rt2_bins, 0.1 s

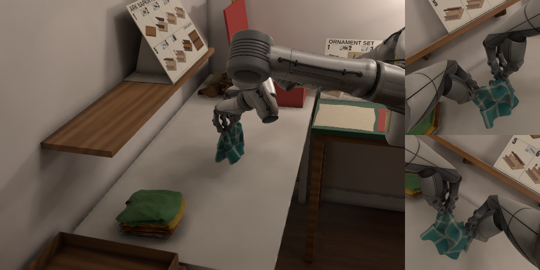R 642 -52 200, 10 21 -97, 95 27 15, 0, tips 17 41 134, 26 53 135, 7 55 136, -11 52 131. L 631 34 199, 14 -19 -97, -99 3 -15, 0, tips 17 -44 135, 26 -59 137, 6 -60 135, -11 -52 132. Base. Camera 125 1362 888, 37 -82 -45, -92 -39 -4

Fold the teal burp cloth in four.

0 132 129 130 130 120 127 255 128 128 128 128 128 128 128 128 128 128 128 128 133 129 129 127 118 128 255 128 128 128 128 128 128 128 128 128 128 128 128 128 128 128
